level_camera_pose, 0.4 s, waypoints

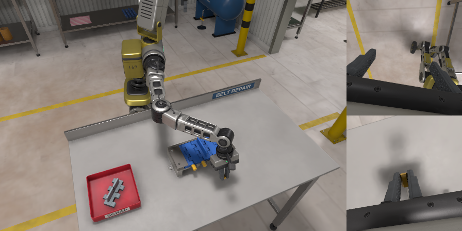R 220 919 543, 10 97 -23, -93 0 -37, 15. L 72 639 1690, 0 100 0, 12 0 -99, 110. Base. Camera 985, 0 71 70, 100 0 0
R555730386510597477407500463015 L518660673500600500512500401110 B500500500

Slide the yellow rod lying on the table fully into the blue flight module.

R552730394509597477407500463000
